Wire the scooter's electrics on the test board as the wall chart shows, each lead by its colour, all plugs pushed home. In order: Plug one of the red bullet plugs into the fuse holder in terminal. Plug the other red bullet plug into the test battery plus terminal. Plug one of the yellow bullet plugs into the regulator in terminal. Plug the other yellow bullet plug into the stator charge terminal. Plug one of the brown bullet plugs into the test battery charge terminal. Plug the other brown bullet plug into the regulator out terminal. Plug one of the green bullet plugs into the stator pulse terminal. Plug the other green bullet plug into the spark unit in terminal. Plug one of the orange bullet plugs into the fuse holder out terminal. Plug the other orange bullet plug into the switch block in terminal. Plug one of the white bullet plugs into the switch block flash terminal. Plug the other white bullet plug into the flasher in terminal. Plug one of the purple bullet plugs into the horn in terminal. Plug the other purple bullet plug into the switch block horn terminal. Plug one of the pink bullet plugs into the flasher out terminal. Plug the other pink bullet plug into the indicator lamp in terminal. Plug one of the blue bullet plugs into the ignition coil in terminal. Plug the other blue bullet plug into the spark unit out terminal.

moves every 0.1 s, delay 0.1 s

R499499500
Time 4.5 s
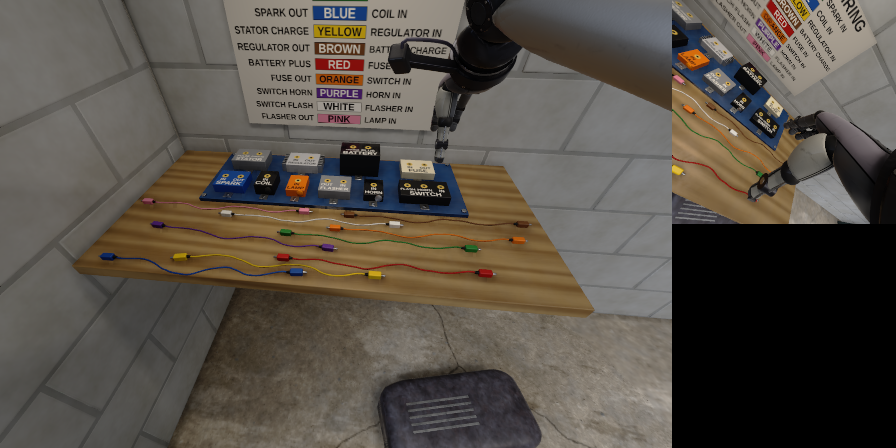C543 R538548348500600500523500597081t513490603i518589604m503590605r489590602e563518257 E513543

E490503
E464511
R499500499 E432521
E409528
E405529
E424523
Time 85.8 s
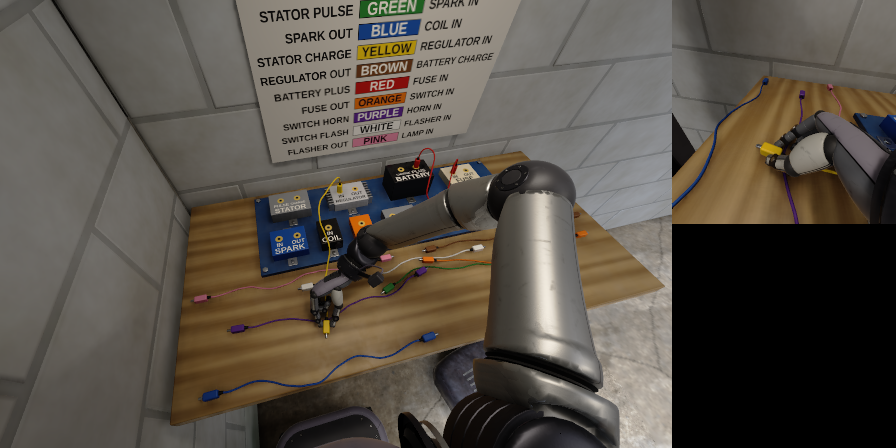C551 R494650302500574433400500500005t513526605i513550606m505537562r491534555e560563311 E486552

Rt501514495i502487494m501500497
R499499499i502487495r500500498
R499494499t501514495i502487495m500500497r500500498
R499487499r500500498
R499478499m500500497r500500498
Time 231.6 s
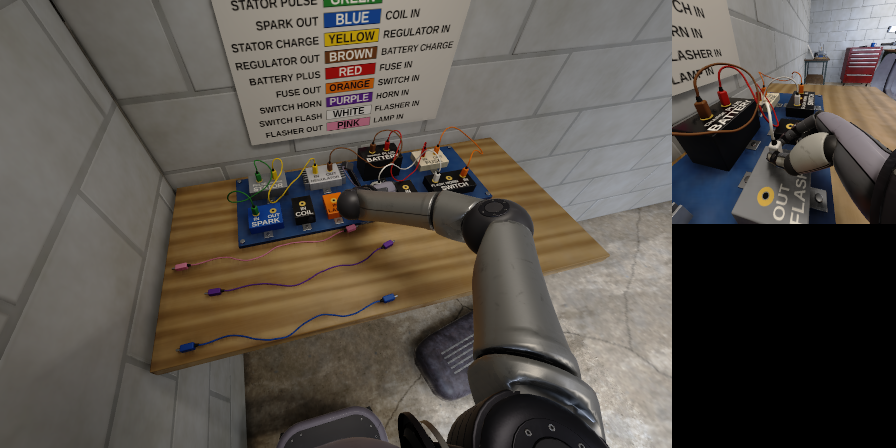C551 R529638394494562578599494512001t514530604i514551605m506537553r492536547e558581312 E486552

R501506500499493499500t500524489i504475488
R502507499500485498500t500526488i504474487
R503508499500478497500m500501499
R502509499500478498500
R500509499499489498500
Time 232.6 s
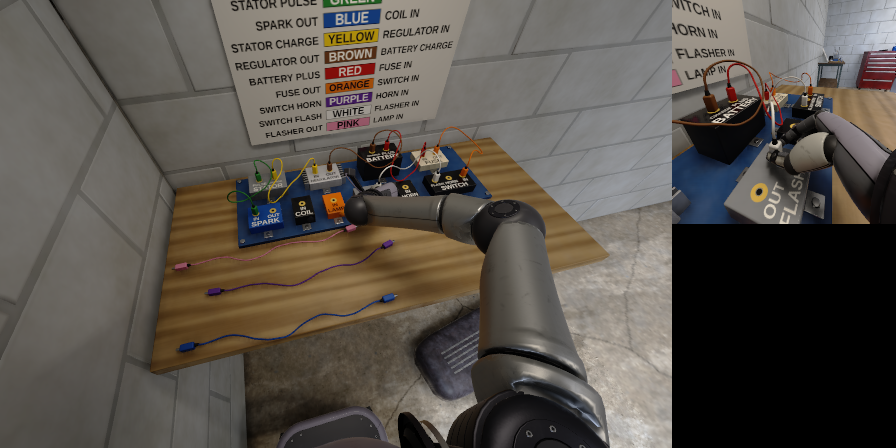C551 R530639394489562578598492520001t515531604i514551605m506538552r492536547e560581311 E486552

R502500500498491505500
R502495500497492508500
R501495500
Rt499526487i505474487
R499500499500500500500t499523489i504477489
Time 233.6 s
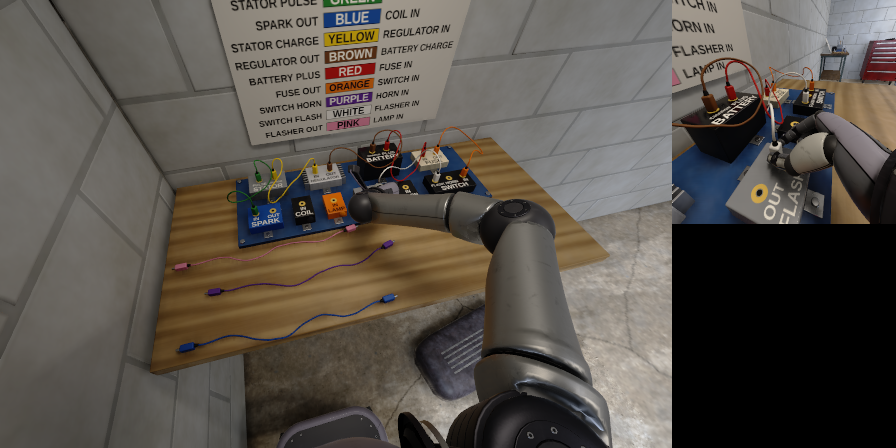C551 R530639393482562576597498524003t513530604i514551605m506538552r492536546e563580310 E486552

Rt500522491i504478490
Rt500524489i504476488r500500501
Rt500520492i503481492
Rt500507498i501493498r499500500
Rt500499500i499501500r500500499
Rt499498500i499502500
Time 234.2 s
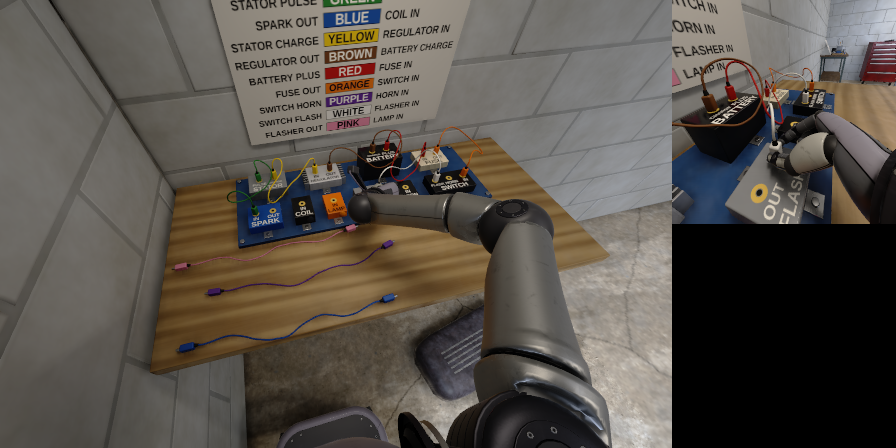C551 R530639394483562577597497524003t513530604i514551605m506538552r491536547e563580310 E486552

Rt499497500i499503500
R499501499t499496500i500504500
Rt500493500i500505500m500498503r500499504
Rm500499505r500499505
Rr500500506
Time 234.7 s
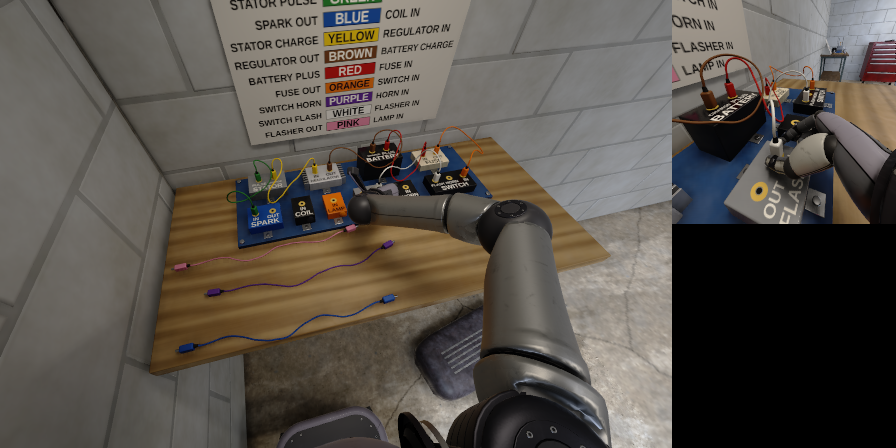C551 R530640393483563576597497524010t513524605i513556605m506538553r492536547e563580310 E486552

Rt500499500m499500505r500499505
Ri499500500m499500505
R500496499500500502500r500499503
R501492498499500504500m500500502r500499502
R502481494m500500501
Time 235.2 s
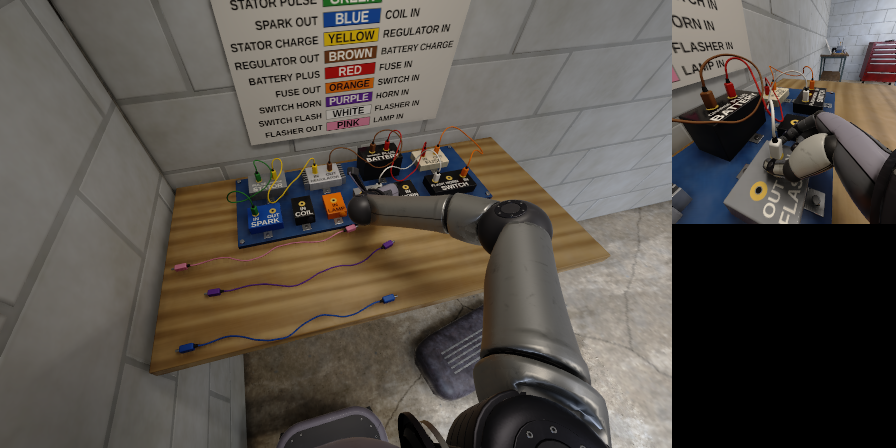C551 R530640393483563576597497524015t513520605i513558605m505537561r492534554e563580310 E486552

R503469489m500500501e519487492
R503453484e525481489
R504442481
R503434483
R501433485500498500500
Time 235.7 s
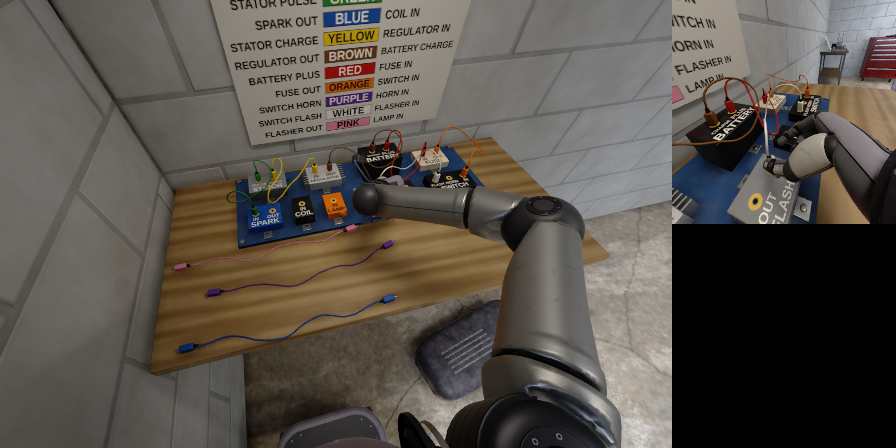C551 R531630390481563576597501524015t513520605i512558605m505537562r492534556e570574307 E486552

R494446484499491500500
R484464481498482499500
R471483475497475499500
R459495469498471498500
R450504463498471498500
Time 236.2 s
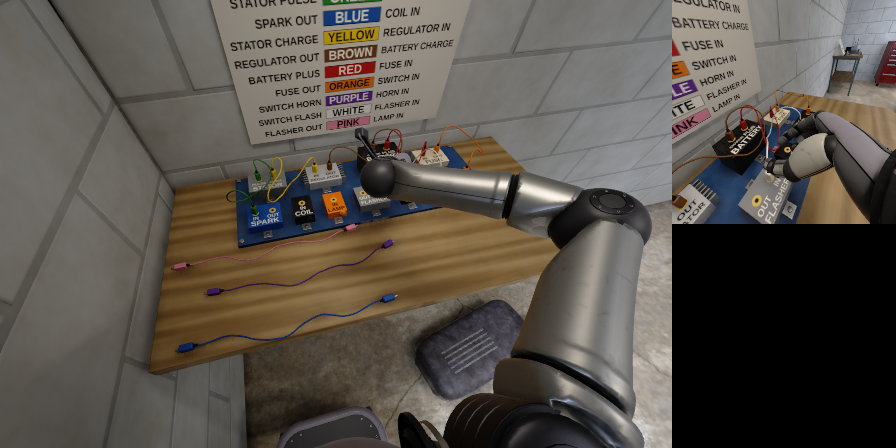C551 R527609383470564571593501538014t513521605i512558605m505537562r492534556e578566301 E486552

R445509460498471498500e503503498
R442513458497472498500e499505502
R441516457498473498500
R440517457498474498500
R440518457498474498500
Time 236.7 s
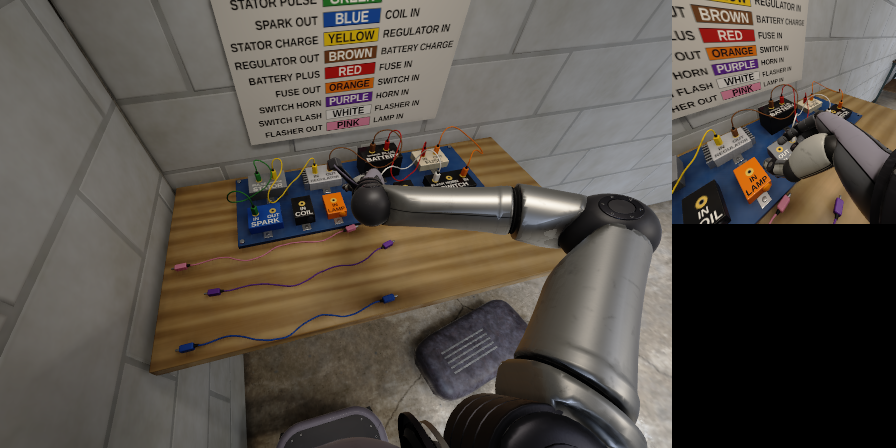C551 R506613367448567553572500569014t513521605i512558605m505537562r492534556e579567300 E486552

R440520457498474498500
R440521457498474498500
R440522457499475498500e471509517
R439522457499475498500e467509518
R439523458499475498500e466512517
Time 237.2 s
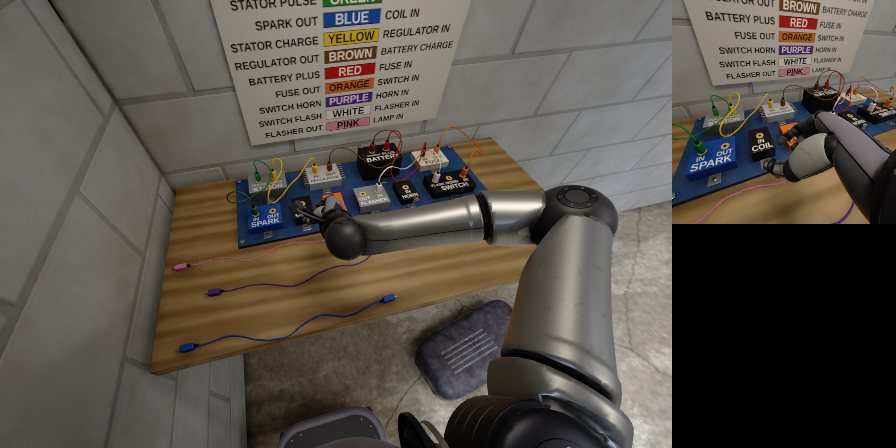C551 R485620352437570534547500588014t513521605i512558605m505537562r492534556e571569306 E486552

R439524459499475498500e461511517
R439526459499475497500e458513516
R440526460500475497500
R441528461500475497500
R444528464500475498500
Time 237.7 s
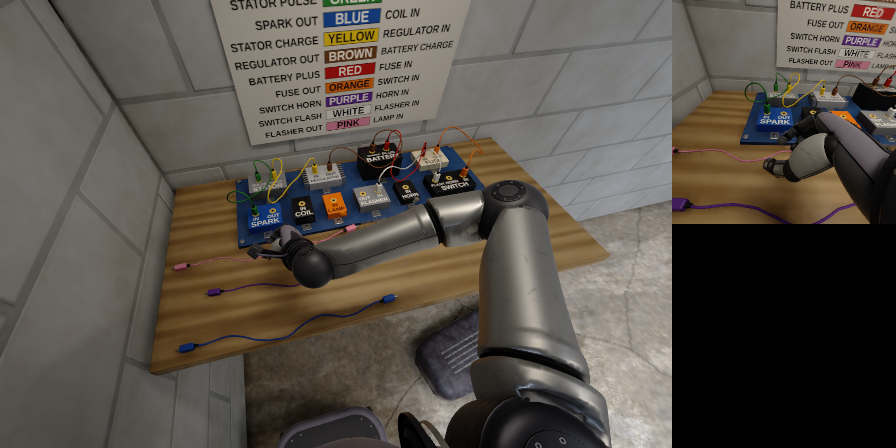C551 R459630334432572509513500599014t513521605i512558605m505537562r492534556e556573312 E486552

R451528469500478498500
R460526476500483498500
R473519485500489499500
Re489511500
hold
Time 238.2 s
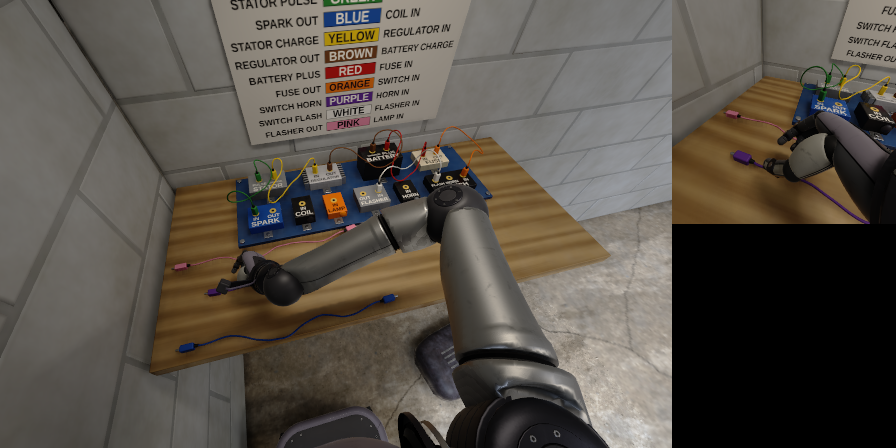C551 R442641322434574490486500599014t513521605i512558605m505537562r492534556e541578315 E486552

R499501498
hold
hold
R487505497500499500500
R476511496
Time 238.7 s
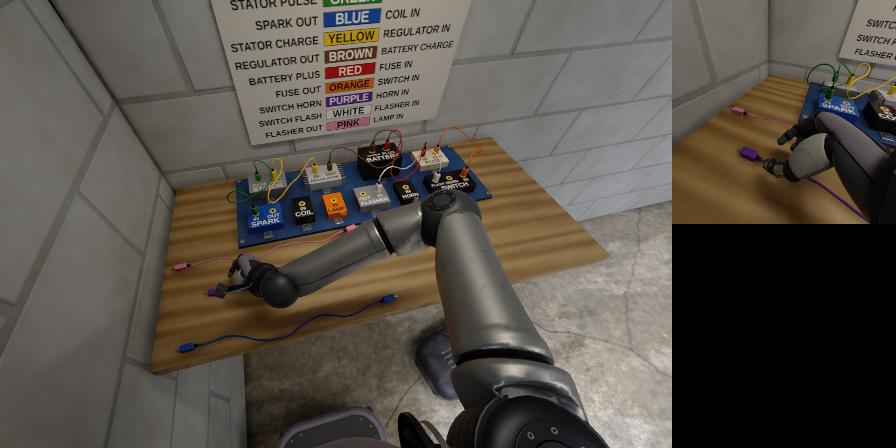C551 R440642322434574489483500599014t513521605i512558605m505537562r492534556e541580315 E486552

R471517495500498500500
R473519495
R482519496
R489517497
R495512498
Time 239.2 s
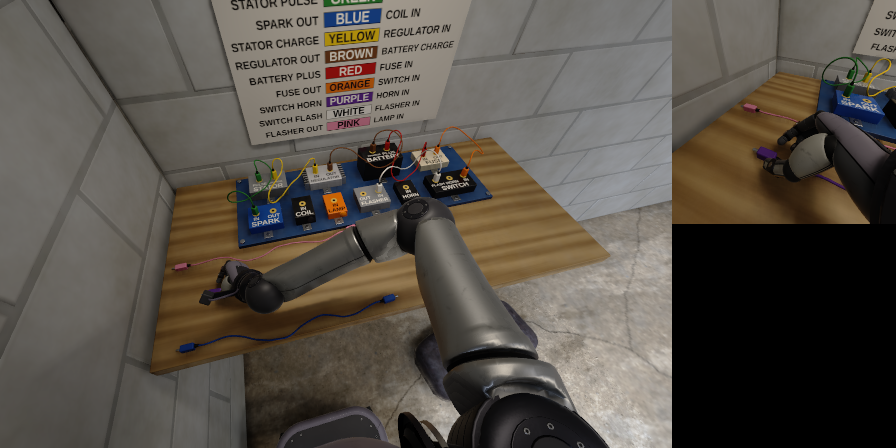C551 R432648320434574487482500598014t513521605i512558605m505537562r492534556e532584314 E486552

hold
hold
hold
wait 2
Rt499505500i500495500
hold
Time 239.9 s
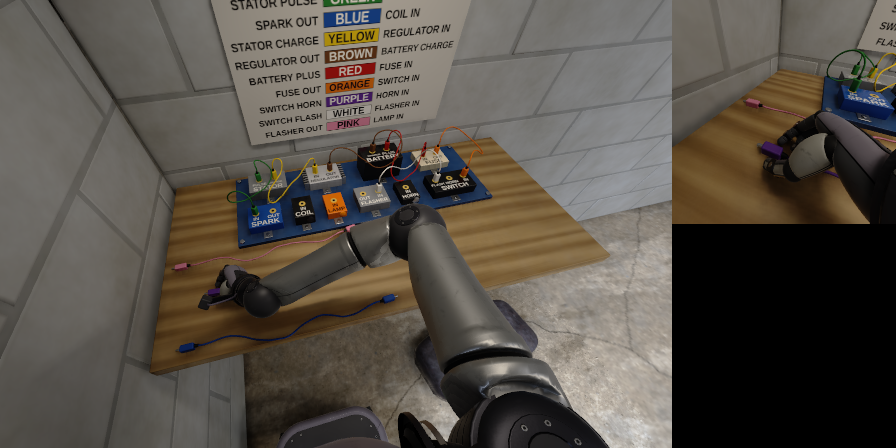C551 R430651320434574487482500598014t513521605i513558605m505537562r492534556e530586314 E486552

Rt500505500i501494500
Rt500505500i501494500
Rt499505500i500494500
Rt499505500i500494500
Rt499503499i500497499
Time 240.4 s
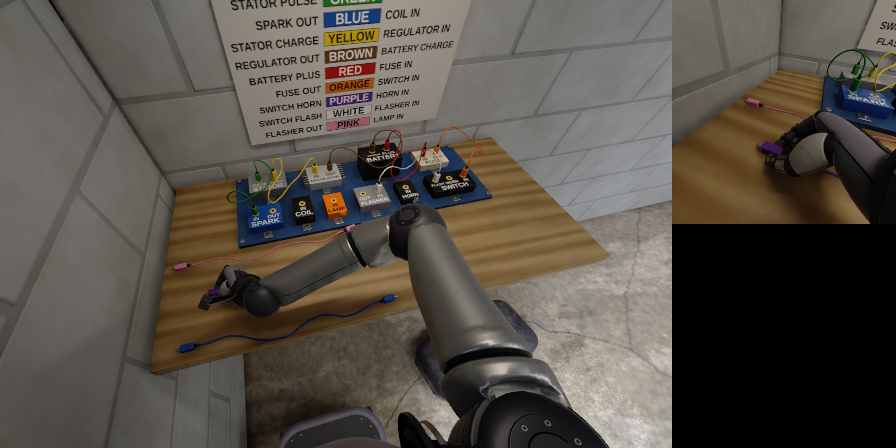C551 R430651320434574487481500598005t513526605i513551606m505537562r492534556e530586314 E486552

Rt500508497i501492497m500500499r500500499
Rt500513495i502488495m500500497r500500497
Rt500510497i501491497
R499497500t500506498i501495498m500500497r500500497
R499491499m500500497
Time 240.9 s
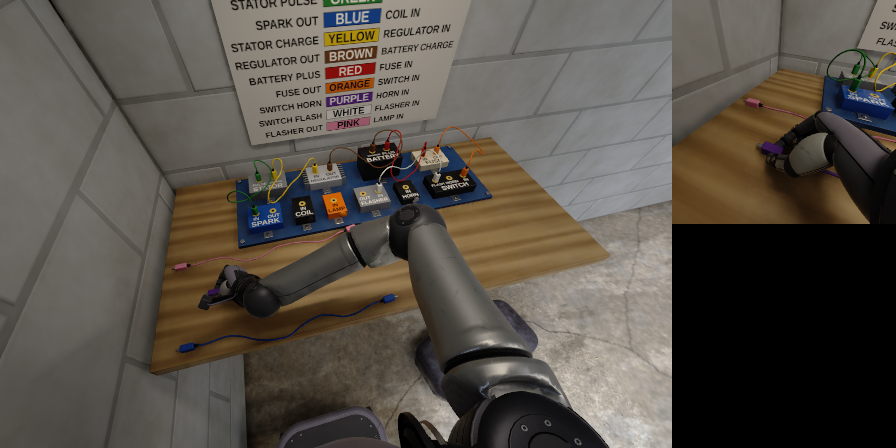C551 R431651320434574487482500598003t513528604i513549605m505537560r492534554e530586314 E486552

R499483499r500500498
R499473499m500500497r500501498
R500473499
R500480499
hold
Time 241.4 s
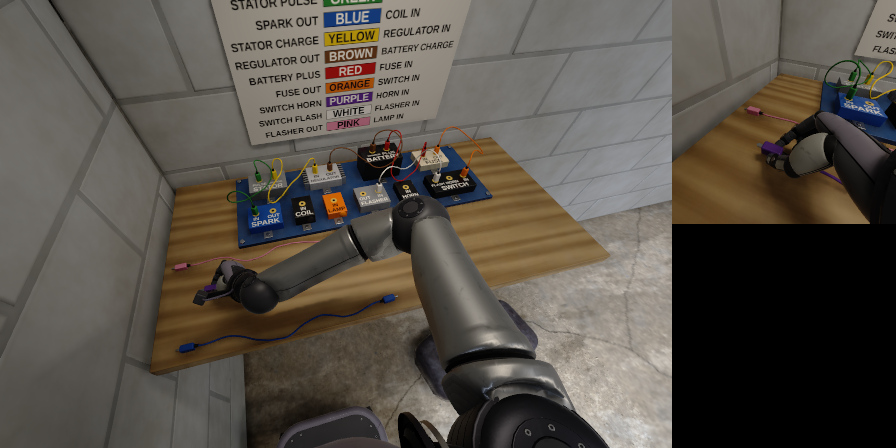C551 R430645320434574487482500598004t513527604i513550605m505537556r492534550e531582315 E486552

hold
hold
hold
R501484500504497498500
R503468502508495495500e504473502
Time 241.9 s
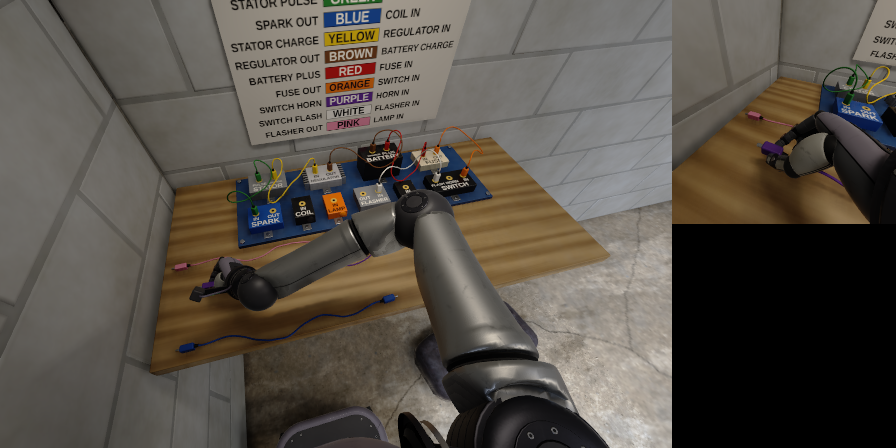C551 R430642320434574487481500598004t513527604i513550605m505537555r492535550e531580315 E486552

R508452506513492492500
R515443509517489490500
R523442514520488489500
R530445517521487489500
R536450521522488489500
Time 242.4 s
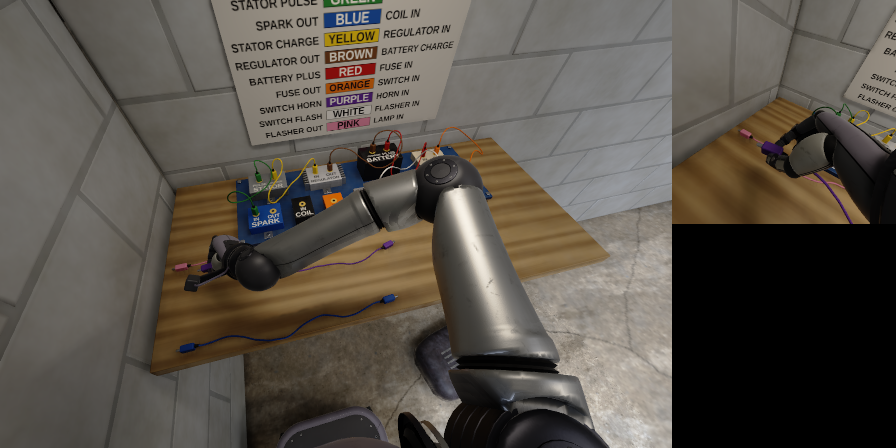C551 R436625324444583495469484594004t513527604i513550605m505537555r492535550e535564315 E486552

R541456524522488489500e541459485
R545461527522489490500
R548466529521489491500
R551471531521490491500
R553475533520491491500
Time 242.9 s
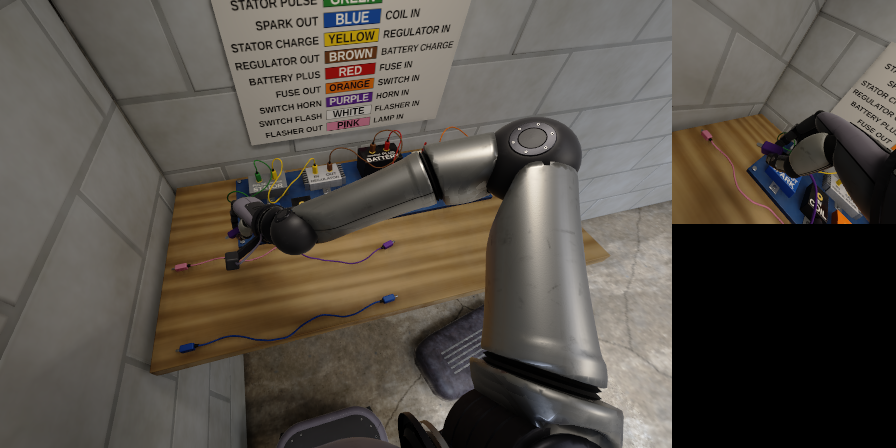C551 R453609335455588513452464580004t513527604i513550605m505537555r492535550e550548309 E486552

R555479534519491491500i501494498r500501499
R556482535518491491500
R557485536516492491500
R558488537515492490500t501508498i501493498m500500499
R559491537514492490500t501509497i501491497r500500499
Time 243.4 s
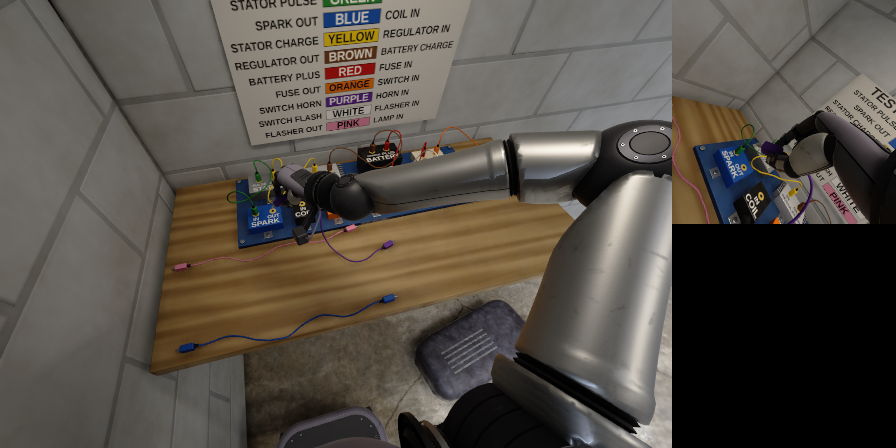C551 R475601349463588530438453563004t513527604i514550605m505537555r492536549e568543300 E486552

R559494537514492489500t501510497i501490497m500501498r500500498
R559496538513493488500t501511496i502489496
R559499538512493486500t501512496i502487495
R559501538512492485500m500500499
R559504537512492484500i502488496r500501500
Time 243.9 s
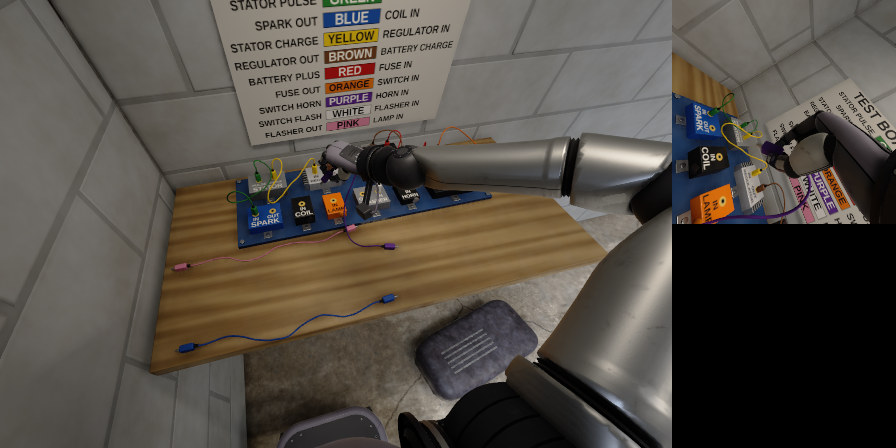C551 R498599364473586542425453547003t513528604i513549605m505538553r492536547e579543292 E486552

R558507537512492483500
R558510536511492482500
R556513536511491482500e503512504
R555516535512490481500
R553519534513490481500
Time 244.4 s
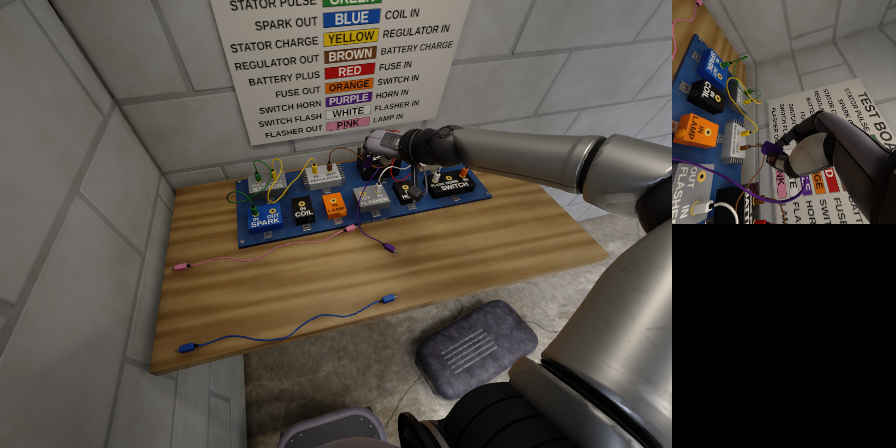C551 R521603379486584553411466531003t513528604i513549605m505538553r492537547e583546290 E486552

R552523533514489480500t501510497i501490496
R550528532515489480500t502512497i502488496
R548533530515488480500t501512496
R543539526515488481500
R538544522514489483500i502488495
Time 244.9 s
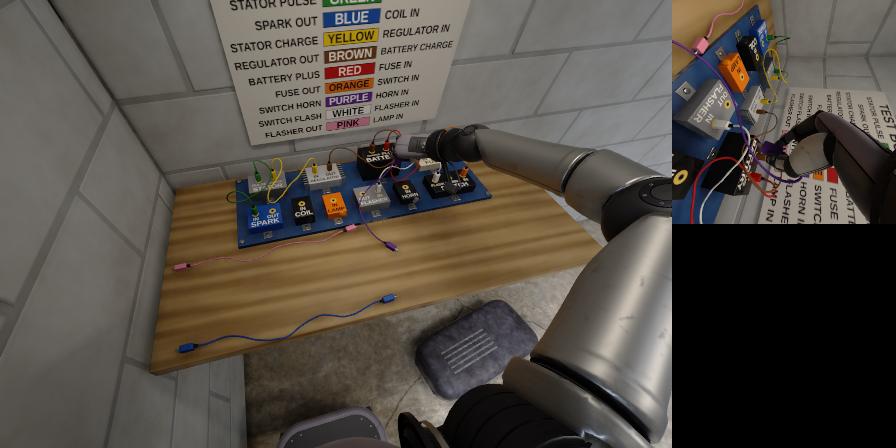C551 R541613393498574567402487511003t514528604i514549606m505538553r492537547e583556294 E486552

R528546516511492488500
R519543510
R509531505t501510497i501490496
R504517501t501506498i500494498
Rt501505499i500495499m500500501r500499501
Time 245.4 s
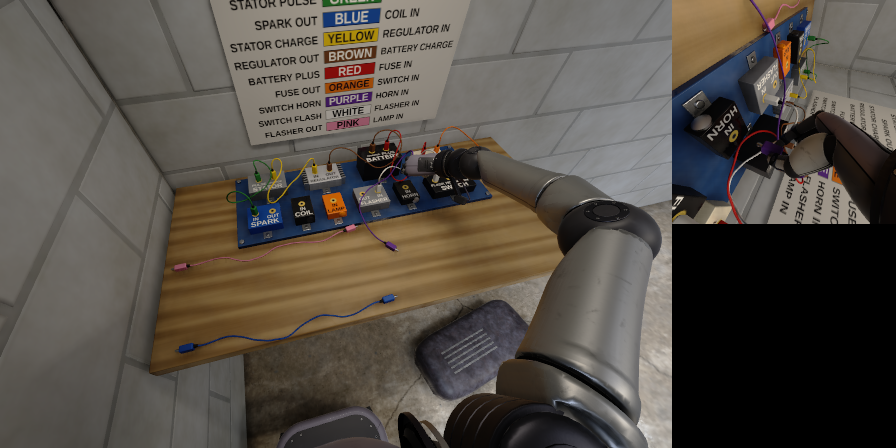C551 R550628398500567575400499502004t513528604i514549605m505538553r492537547e581569299 E486552

Rm500499502
Rr500499501
Ri501494498
R499500499
R499506499501500499500
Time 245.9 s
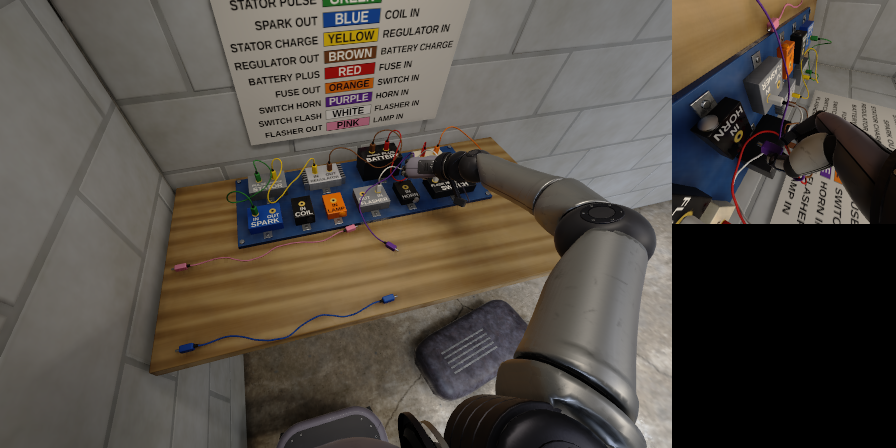C551 R551629398500566575400499502004t514527604i513550605m505537555r492535548e581570299 E486552

R499513499503500498500
R499517499
R499517499
R500513499501500499500
R499510499
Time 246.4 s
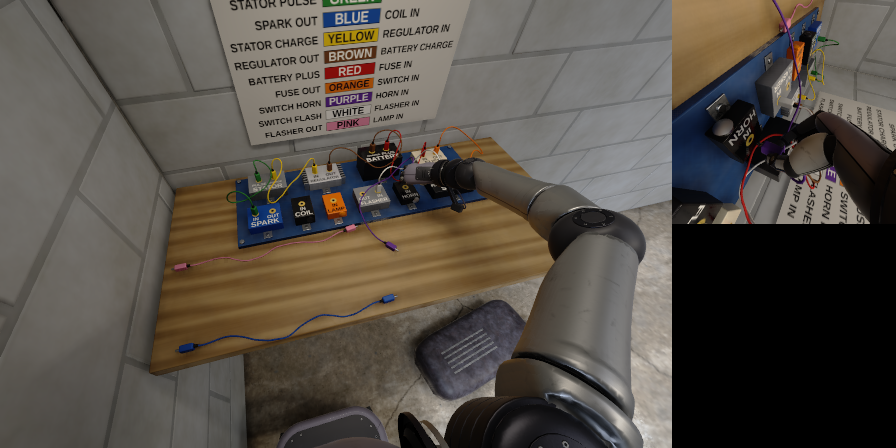C551 R551635398501565576400500502004t514527604i513550605m505537555r492535548e581573299 E486552

R499508499
R499506499
R499504499
hold
Rt500507498i501493498r500500501
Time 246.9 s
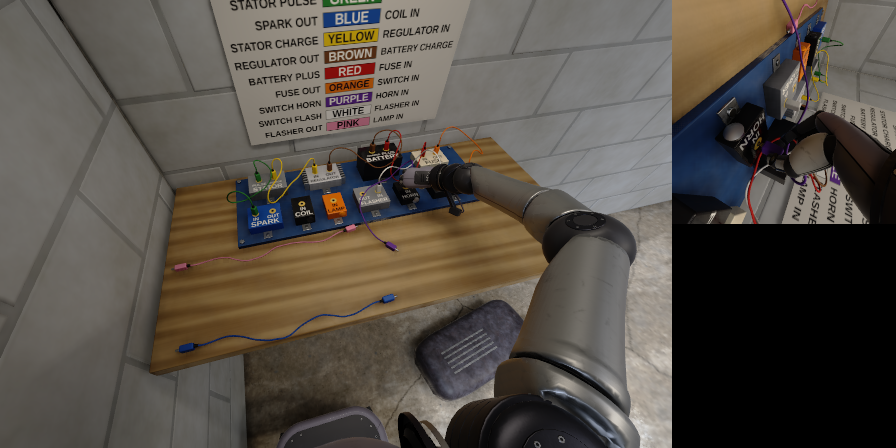C551 R551637399502564577400501502004t513527604i513550605m505537555r492535548e580575300 E486552

Rt500508497i501492497r499500500
Rt501510497i502490497m500501499r500501499
Rt501510497i502489496
Rt502514496i503485495
R499501499500505501500t503521492i504478490
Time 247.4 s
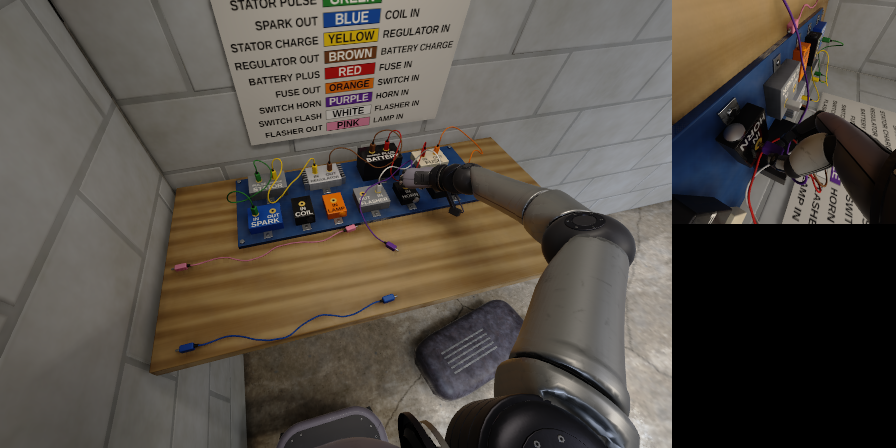C551 R551637399502564577400501502003t513528604i513550605m505538554r492536548e580575300 E486552

R499503500500508502500t503522491i504477489
R501504500500503503500t503522491m500500499
R502504500500494504500r500500499
R504505500500485504500
R504506501500481504500
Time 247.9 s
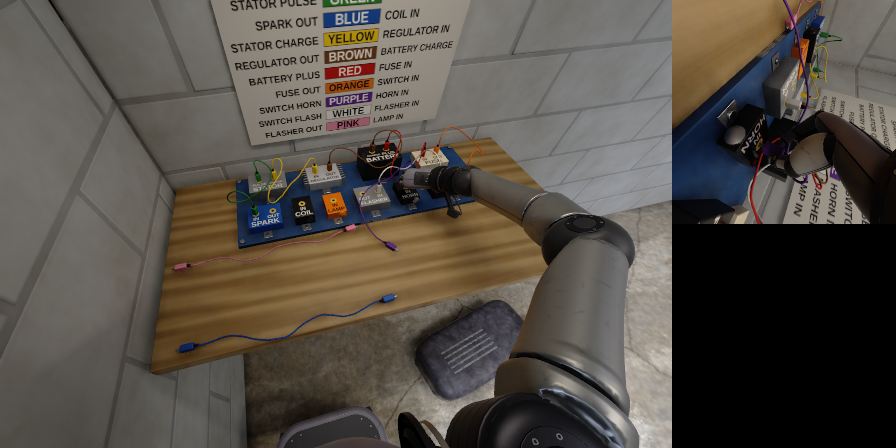C551 R551638399500564577400497503002t512529604i513549605m505538553r492536547e580576300 E486552

R503506500500485503500
hold
R500504499499496500500
hold
hold
